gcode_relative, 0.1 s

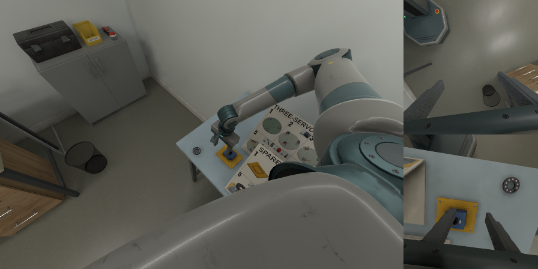R 404 -278 74, 0 0 -100, 96 29 0, 70. L 465 529 434, 0 0 -100, 0 100 0, 128. Base. Head -25 57. Camera 116 -30 781, 49 -23 -84, -43 -90 0

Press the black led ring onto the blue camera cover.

T1 G91 G1 X14.1 Y20.5 Z-1.5 A-0.1 B0.0 C-0.1 S69.7
T2 G91 G1 X0.4 Y0.4 Z-0.3
